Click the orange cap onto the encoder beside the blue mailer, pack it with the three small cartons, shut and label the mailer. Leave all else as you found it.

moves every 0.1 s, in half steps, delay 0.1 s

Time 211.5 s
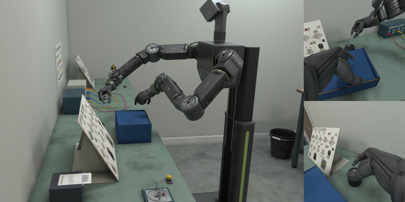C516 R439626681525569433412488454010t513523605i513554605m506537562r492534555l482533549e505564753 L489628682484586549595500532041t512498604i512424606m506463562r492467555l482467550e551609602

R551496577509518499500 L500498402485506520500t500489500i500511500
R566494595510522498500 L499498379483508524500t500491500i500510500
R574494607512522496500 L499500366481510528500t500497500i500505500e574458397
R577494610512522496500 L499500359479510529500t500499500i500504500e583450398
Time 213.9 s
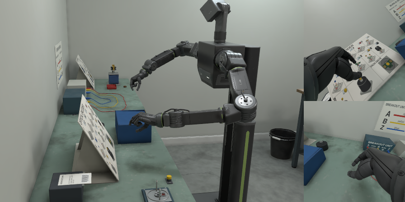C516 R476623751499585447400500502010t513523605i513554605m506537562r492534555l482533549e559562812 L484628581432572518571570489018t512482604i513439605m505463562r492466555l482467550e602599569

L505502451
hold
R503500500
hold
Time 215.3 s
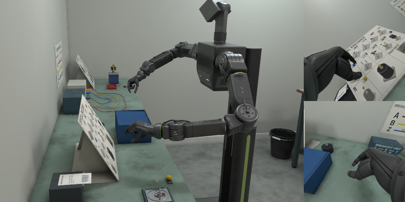C516 R472623731499585447400500502010t513523605i513554605m506537562r492534555l482533549e556562796 L480629553428568515567573486018t512482604i513439605m505463562r492466555l482467550e599607558

B524559500
B524559500
B522556500
B520551500
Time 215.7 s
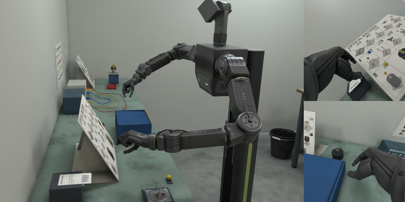C516 R466623704499585447400500502010t513523605i513554605m506537562r492534555l482533549e551562769 L474629526428568515567573486018t512482604i513439605m505463562r492466555l482467550e594607531

B518544500
B514534500
B510523500
B505512500
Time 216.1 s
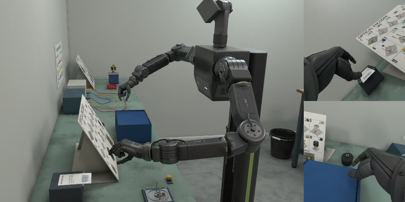C516 R462623685499585447400500502010t513523605i513554605m506537562r492534555l482533549e547562749 L471629507428568515567573486018t512482604i513439605m505463562r492466555l482467550e590607510

hold
hold
hold
hold
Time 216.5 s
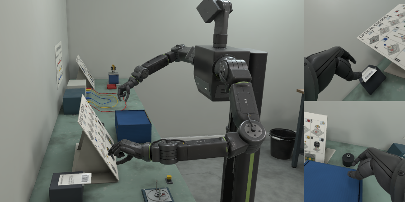C516 R462623684499585447400500502010t513523605i513554605m506537562r492534555l482533549e546563746 L471628506428568515567573486018t512482604i513439605m505463562r492466555l482467550e589607507

hold
hold
hold
hold
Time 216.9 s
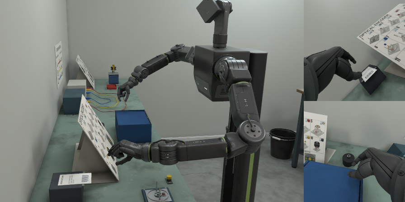C516 R462623684499585447400500502010t513523605i513554605m506537562r492534555l482533549e546562746 L470629506428568515567573486018t512482604i513439605m505463562r492466555l482467550e589607507

hold
hold
hold
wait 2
L490512502
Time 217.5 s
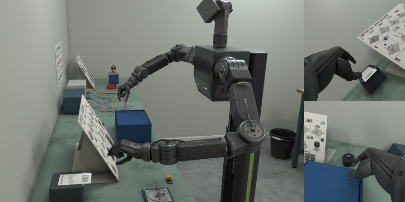C516 R462623684499585447400500502010t513523605i513554605m506537562r492534555l482533549e546562746 L470629506428568515567573486018t512482604i513439605m505463562r492466555l482467550e589607507

L477526506
L464540508
L456550511
L449556511
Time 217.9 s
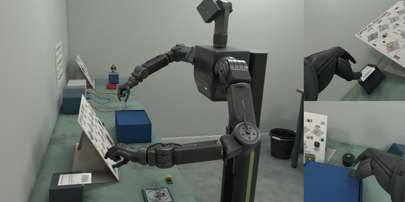C516 R462623684499585447400500502010t513523605i513554605m506537562r492534555l482533549e546562746 L466633506428568515567573486018t512482604i513439605m505463562r492466555l482467550e585610509

L446560513500502500500
L448556512
L449552511
L450544505
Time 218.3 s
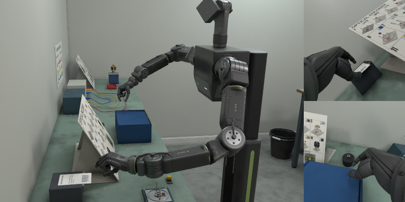C516 R462623684499585447400500502010t513523605i513554605m506537562r492534555l482533549e546562746 L457643508428568516566573485018t512482604i513439605m505463562r492466555l482467550e574615516

L454534500
L457524498
L461516496
L465510495
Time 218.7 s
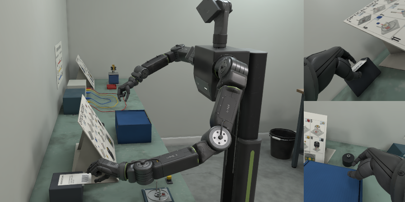C516 R462623684499585447400500502010t513523605i513554605m506537562r492534555l482533549e546562746 L449649508428568516566573485018t512482604i513439605m505463562r492466555l482467550e563617522

L469506495
hold
hold
hold
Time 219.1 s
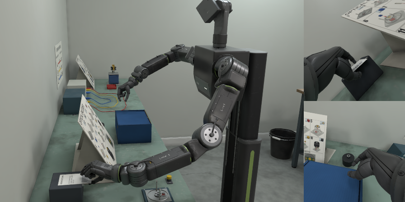C516 R462623684499585447400500502010t513523605i513554605m506537562r492534555l482533549e546562746 L445650508429568516566573485018t512482604i513439605m505463562r492466555l482467550e555615524

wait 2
Lt500494500i500505500
hold
Li500506500
Lt500496500i500506500
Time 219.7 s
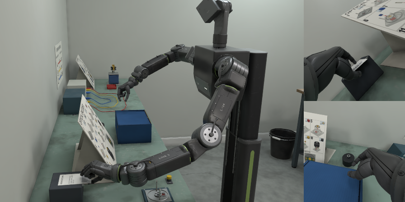C516 R462623684499585447400500502010t513523605i513554605m506537562r492534555l482533549e546562746 L444650508429568516567573485013t512478604i513443606m505463562r492466555l482467550e555615524

Lt500496500i500506500
Li500506500
Lt500496500i501506500
Lt500496500i501506500
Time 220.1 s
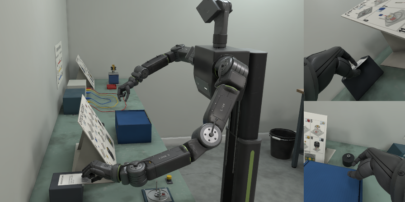C516 R462623684499585447400500502010t513523605i513554605m506537562r492534555l482533549e546562746 L445650508429568516567573485005t513474604i513449606m505463562r492466555l482467550e555615524

Lt500495500i500501499
L500500500t500495500
Lt500498499i501507498
Lt501494498i502512497m500500499r500500499l500500499
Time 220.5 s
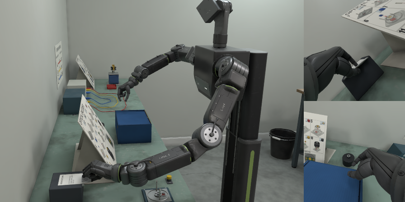C516 R462623684499585447400500502010t513523605i513554605m506537562r492534555l482533549e546562746 L445650508428568516567573485002t512471605i513450606m505463562r492466555l482467550e555615524

Lt501492497i502515496m500500497r500500497l500500498
Lt501493498i502511497l501500498
Lm500500497l501500498
Lt500496499m500500497r500500498l501500498
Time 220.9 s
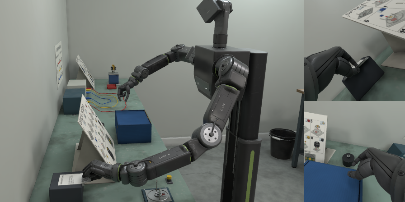C516 R462623684499585447400500502010t513523605i513554605m506537562r492534555l482533549e546562746 L445649508428568516566573485000t513468604i513453606m505463560r492466553l482467548e555615524

Lr500500498l500500498
Lm500500497r500500498
L506504501t500495498i501511496r500500498l500499498
L511502502i501512496m500500498r500500498
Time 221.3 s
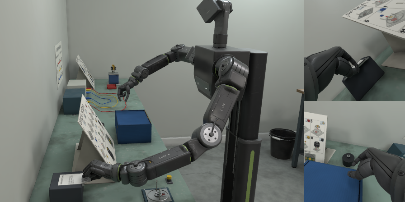C516 R462623684499585447400500502010t513523605i513554605m506537562r492534555l482533549e546562746 L444649508428568516566574485000t513468604i514453606m505463557r492466551l482467546e555615524

L522498504i502512496m500500498l500499498
L538492505t501497499r500499498
L555484508t502498500m500499498
L567474509l500499499
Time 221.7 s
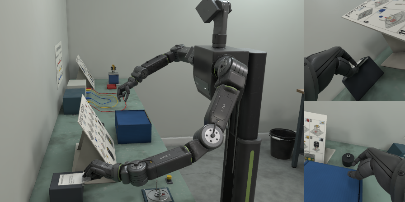C516 R462624684499585447400500502010t513523605i513554605m506537562r492534555l482533549e546562746 L446649508428568516566573485000t513466603i513452606m505463554r492466549l482466544e558616523

L565466509t500496499i502511496r499499499
L556454510t500493498i501507497
L545438508i501506498
L532420507r500499499e552462452
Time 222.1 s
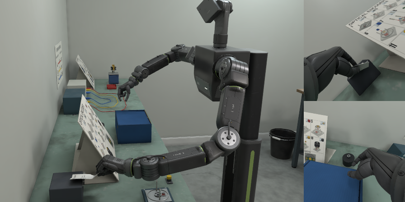C516 R462623684499585447400500502010t513523605i513554605m506537562r492534555l482533549e546562746 L456644509429568515567573486000t513468604i514458605m505462553r491465548l482465543e572616518

L523404506
L518396505t501493498
L515400504
L511410502
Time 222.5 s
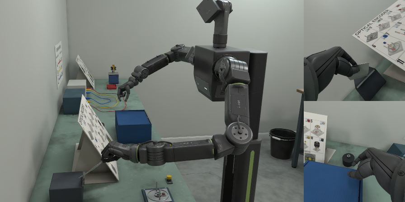C516 R462623684499585447400500502010t513523605i513554605m506537562r492534555l482533549e546562746 L460630510429568515567573485000t513467604i514458605m505462553r492464547l482465543e579608508

L508432501
L506460501
hold
hold
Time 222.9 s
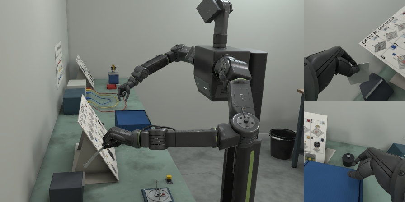C516 R462623684499585447400500502010t513523605i513554605m506537562r492534555l482533549e546562746 L462618510429568515567573485000t513467604i514458605m505462553r492464547l482465543e582598501

hold
hold
Rt500507499i500495500 L529494499
L556488500
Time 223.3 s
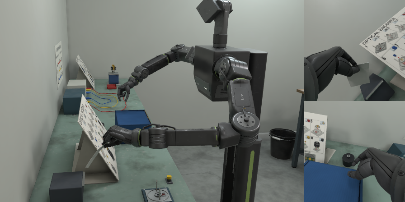C516 R462623684499585447400500502010t513523605i513554605m506537562r492534555l482533549e546562746 L462617511429568516567573485000t513467604i514458605m505462553r492464547l482465543e582598501

Ri500495500 L587484503501502502500
Rt500504500i501495500 L602480510
Rt500503500i501495500 L599482531
R503500500t500503500i501495500 L586484557500504503500
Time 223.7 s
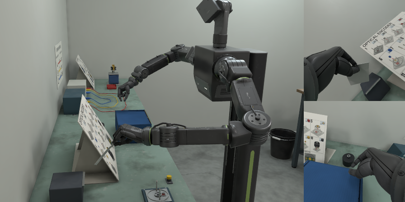C516 R462623684499585447400500502000t513530604i513549606m506537562r492534555l482533549e546562746 L473615511428568516566574485000t513467604i514458605m505462553r492464547l482465543e593596500

R502510503t500504500i501495499 L568488591501504504500
R502518506500502500500t500504500 L552492617501506504500
R503526508t500504500 L542494634502506503500
R506526508500504500500t501510496i501489496 L536494643502506503500e498488494
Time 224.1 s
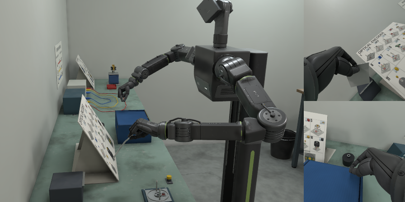C516 R462625684499585447400500502000t513533605i514544605m506537562r492534555l482533549e545562746 L485613523427567517565575484000t513467604i514458605m505462553r492464547l482465543e604593501

R505518507t500504498i500495498m500500497r500500497l501500498 L528496649502506503500e473492489
Ri501495499 L519496653502506506500e451508493
L509498657502506506500e432536504
Rm500500498r500500498l500501499 L500498661502506503500t502492497e421566523
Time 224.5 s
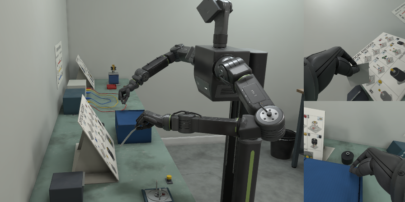C516 R463628685498585447400500504000t512534604i514543605m506537560r492534553l482533548e545562745 L489613547426565520563576483000t513467604i514458605m505462553r492464547l482465543e601592500

R502500499i501495498m500500498r500501498l500501499 L497500663502508503500e414590545
L495500667e411602565
L496500669501508504500e410608585
L495498672501508504500
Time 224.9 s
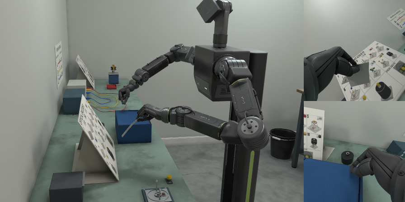C516 R463628685498585447400500504000t512534604i515542605m506537558r492535551l482533547e545562745 L489613573425563522560578483000t513466604i514458605m505462553r492464547l482465543e589605506

L497498670501508504500
L495498667501508504500
Ri501496499 L493498661501508504500e428572631
L490500653502508503500e434558629
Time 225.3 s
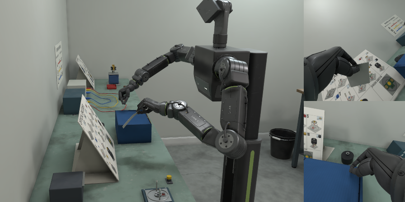C516 R463628685498585447400500504000t512534604i515542605m506537557r492535551l482534547e545562745 L488613600425561525558579481000t513466604i514458605m505462553r492464547l482465543e576622524

Ri500496499 L486504644e442544623
Rt501504499 L483508633502506503500e451532619
L480510626
L480510621500504503500
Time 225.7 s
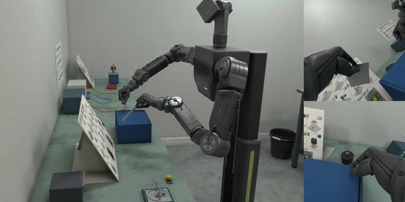C516 R463628685498585447400500504000t512534604i514543605m506537557r492535551l482534547e545562745 L485614624425560527556580480000t513466604i514458605m505462553r492464547l482465543e567631544

L480510621500504503500
L478510623501504504500e466502609
Ri501497499 L478510623502506503500e464494603
L479510620e447480588
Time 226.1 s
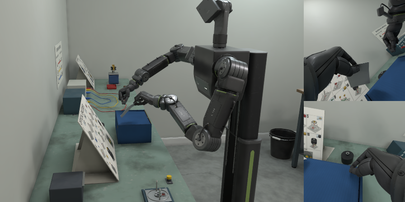C516 R463628685498585447400500504000t512533604i514542605m506537557r492535551l482534547e545562745 L481616643424559528555581479000t513466604i514458605m505462553r492464547l482465543e562633562

L481510609501504502500e433468571
L484508592e427462553
L489504561e446470535
L496502532
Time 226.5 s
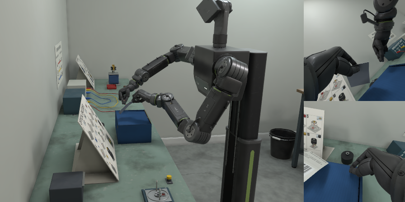C516 R463628685498585447400500504000t512533604i515542605m506537557r492535551l482534547e545562745 L478618662424558530554582479000t513466604i514458605m505462553r492464547l482465543e552629575

Rt500504498 L501500512500502500500
hold
hold
hold
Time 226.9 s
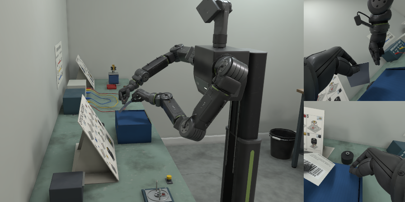C516 R463628685498585447400500504000t512533604i515542605m506537557r492535551l482534547e545562745 L477618666424557531553582479000t513466604i514458605m505462553r492464547l482465543e549627577

hold
hold
R500498497 L502498496
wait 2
L500498497
